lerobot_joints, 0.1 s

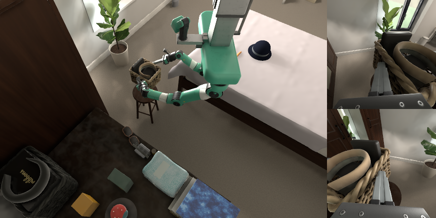R joints 27 -12 124 -151 55 -14, 396 -293 899, 90 -1 -44, -13 -96 -24, 0. L joints -16 37 56 -124 57 -51, 515 -122 901, 36 -82 -44, -83 -50 25, 0. Torso joints 256. Base. Camera 302 904 2243, 0 -49 -87, -100 -1 1
{"right_j1.pos": 27.1, "right_j2.pos": -11.6, "right_j3.pos": 124.3, "right_j4.pos": -150.8, "right_j5.pos": 55.3, "right_j6.pos": -14.5, "right_grip.pos": 0, "left_j1.pos": -15.8, "left_j2.pos": 36.9, "left_j3.pos": 55.9, "left_j4.pos": -123.8, "left_j5.pos": 56.7, "left_j6.pos": -51.3, "left_grip.pos": 0, "t1.pos": 255.8, "forward.pos": 0.0, "left.pos": 0.0, "turn_left.pos": 0.0}

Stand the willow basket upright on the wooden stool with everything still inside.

{"right_j1.pos": 26.5, "right_j2.pos": -11.2, "right_j3.pos": 123.1, "right_j4.pos": -149.2, "right_j5.pos": 54.5, "right_j6.pos": -15.3, "right_grip.pos": 0, "left_j1.pos": -16.5, "left_j2.pos": 37.7, "left_j3.pos": 53.9, "left_j4.pos": -121.9, "left_j5.pos": 56.8, "left_j6.pos": -53.0, "left_grip.pos": 0, "t1.pos": 230.8, "forward.pos": -0.1, "left.pos": 0.0, "turn_left.pos": 0.0}
